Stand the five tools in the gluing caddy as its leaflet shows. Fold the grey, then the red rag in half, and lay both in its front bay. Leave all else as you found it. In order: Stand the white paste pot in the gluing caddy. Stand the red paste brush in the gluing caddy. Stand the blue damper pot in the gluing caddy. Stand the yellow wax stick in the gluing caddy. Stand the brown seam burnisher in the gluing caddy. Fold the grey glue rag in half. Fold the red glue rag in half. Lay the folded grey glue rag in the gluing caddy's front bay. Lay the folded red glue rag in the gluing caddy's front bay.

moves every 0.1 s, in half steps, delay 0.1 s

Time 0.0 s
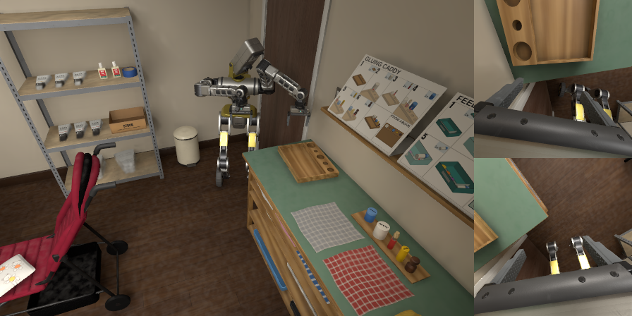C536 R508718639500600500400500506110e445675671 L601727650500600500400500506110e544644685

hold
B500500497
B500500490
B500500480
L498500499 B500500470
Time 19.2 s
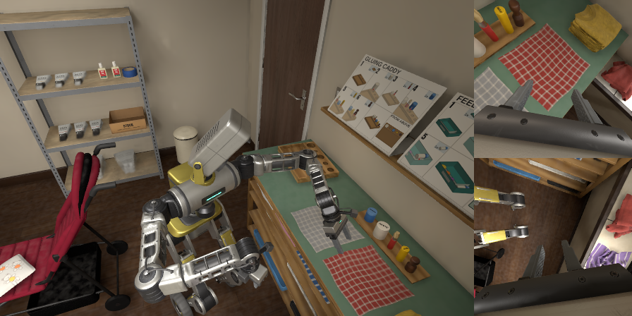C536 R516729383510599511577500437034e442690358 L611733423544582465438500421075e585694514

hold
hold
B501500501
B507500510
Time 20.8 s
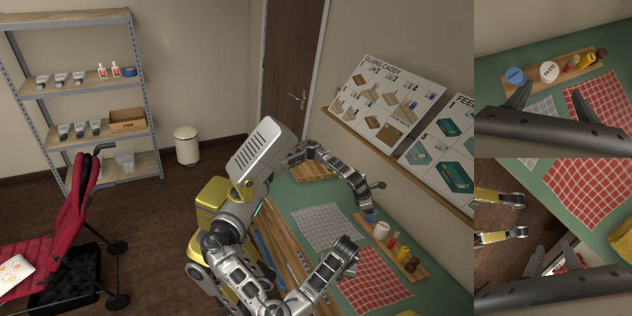C536 R587729386504599514597500475034e530689334 L657734463555583487477500403075e594695535

R498498499
R496498498
hold
hold
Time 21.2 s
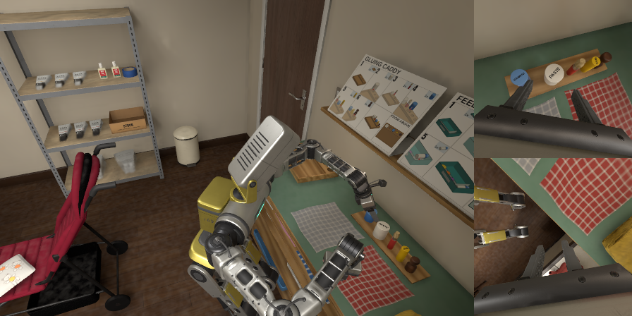C536 R590729387504599514597500477034e534689333 L658733465555582488479500402075e595695536

hold
L503504499500498500500
L513524495501490498500
L524546489500480496500
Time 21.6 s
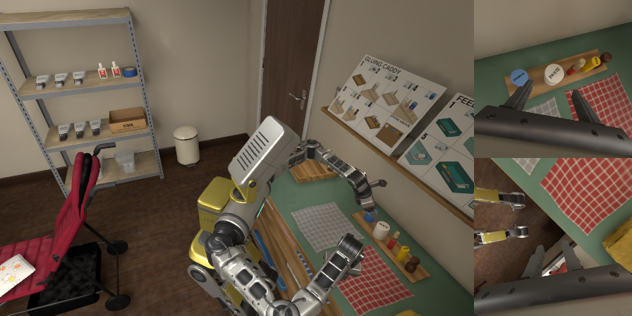C536 R590729387504599514597500477034e534689333 L658733465555582488479500402075e595695535

L532558485501472494500
L535562484501472494500
L537560490500480496500
L536554496
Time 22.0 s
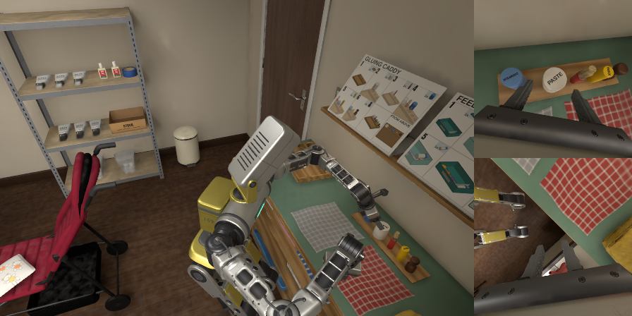C536 R590729387504599514597500477034e534689333 L665745462560580499498501400075e600699527

L537550500
L533546499500500500500
L522528500
hold
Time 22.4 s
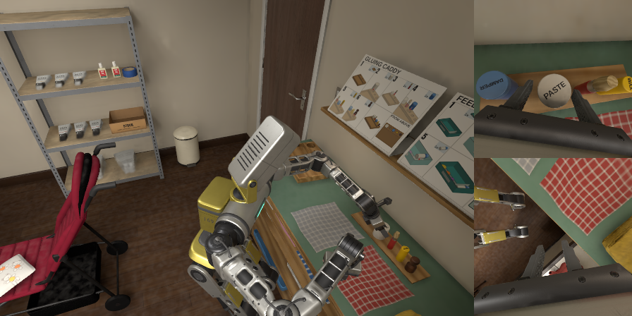C536 R590729387504599514597500477034e534689333 L672756462560580501502500400075e602704522

hold
L498500499500500500496
L500500500
L500500500500500500496
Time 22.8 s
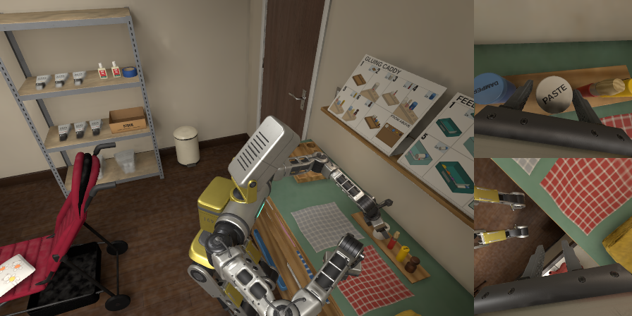C536 R590729387504599514597500477034e534689333 L673757462560580501502500400071e602704521

hold
L500500500498500499496
Le499494502
L500500500500500500496
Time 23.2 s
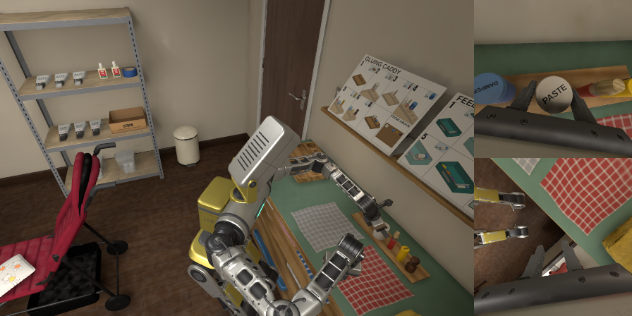C536 R590729387504599514597500477034e534690333 L673757462560580501502500400063e602704522

hold
L500500500500500500496
hold
L500500500500500500496
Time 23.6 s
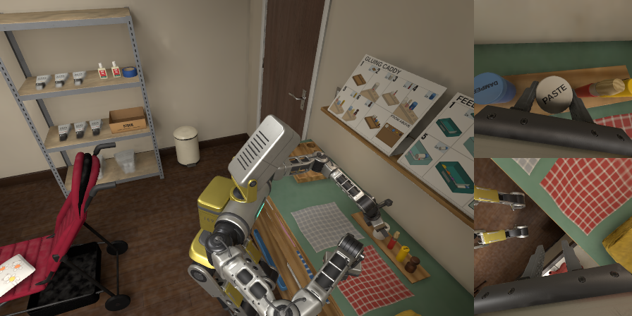C536 R590729387504599514597500477034e534689333 L673757462560580501502500400055e602704522

hold
L500500500500500500496
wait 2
L499464502
L498426506
L494402519
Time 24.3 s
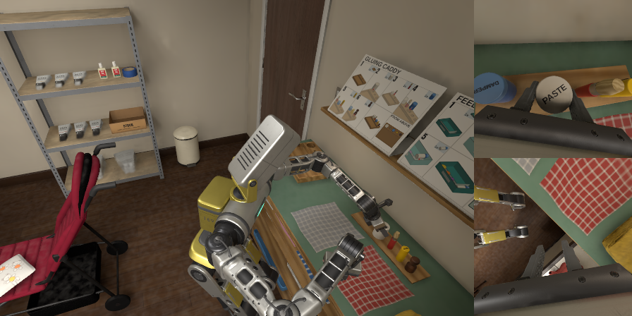C536 R590729387504599514597500477034e534689333 L673755462560580501502500400055e602703522

L490406539500498500500
L484424569500490500500
Re498500499 L477448590500482500500e466476559
L473474604500480500500
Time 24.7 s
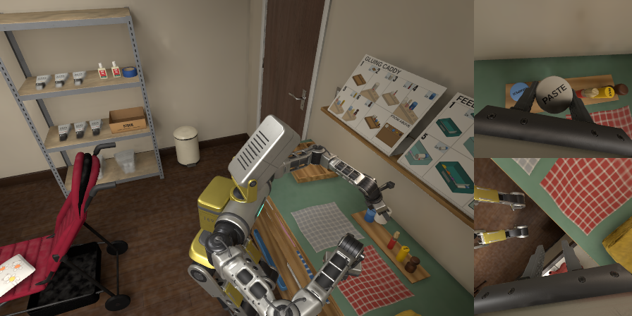C536 R590729387504599515597500477034e534689333 L671736470560580502505500400055e599696529

L472492607502482501500
L471504609502482501500
L473506610500482500500
L473506610500482500500
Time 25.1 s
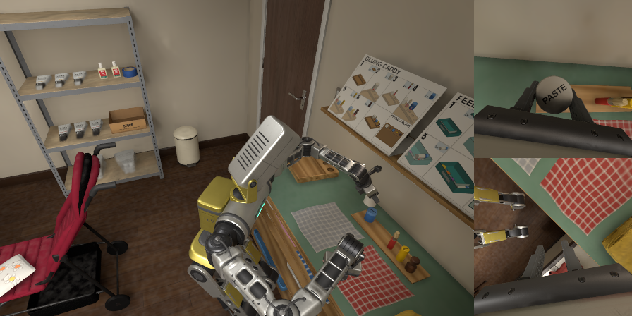C536 R590729387504599515597500477034e534689333 L665733493559580511519500402055e588695544

L471506609500484500500
L471506609500484500500
L471506609500482500500
L471506609502482501500
